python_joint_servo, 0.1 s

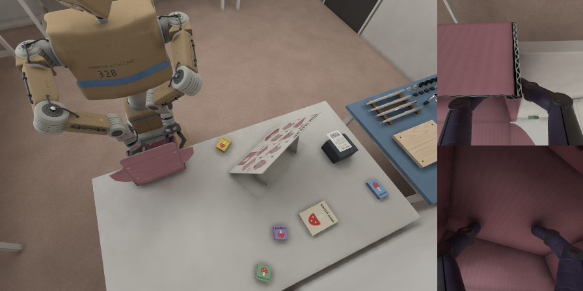R joints 87 0 -126 93 -43 -28 62, 401 -35 18, 37 19 -91, -47 88 -1, 70, tips 0 -49 147, 0 37 145. L joints 88 -7 -131 111 -72 -49 127, 369 115 40, 58 0 -81, -2 100 -2, 16, tips 0 14 144, 0 -19 146. Torso joints 519. Base. Camera 918 99 1023, -44 20 -88, 37 93 2
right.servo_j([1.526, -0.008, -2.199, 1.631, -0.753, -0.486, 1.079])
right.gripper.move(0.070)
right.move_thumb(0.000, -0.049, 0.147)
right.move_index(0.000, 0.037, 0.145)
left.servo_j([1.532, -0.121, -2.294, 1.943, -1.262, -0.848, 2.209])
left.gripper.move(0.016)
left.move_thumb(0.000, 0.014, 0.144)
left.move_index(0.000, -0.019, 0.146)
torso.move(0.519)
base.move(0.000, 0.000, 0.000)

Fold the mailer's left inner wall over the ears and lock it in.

right.servo_j([1.505, -0.006, -2.211, 1.606, -0.731, -0.475, 1.058])
right.gripper.move(0.090)
right.move_thumb(0.000, -0.054, 0.147)
right.move_index(0.000, 0.052, 0.148)
left.servo_j([1.519, -0.187, -2.290, 1.888, -1.342, -0.783, 2.236])
left.gripper.move(0.001)
left.move_thumb(0.000, -0.006, 0.135)
left.move_index(0.000, 0.012, 0.131)
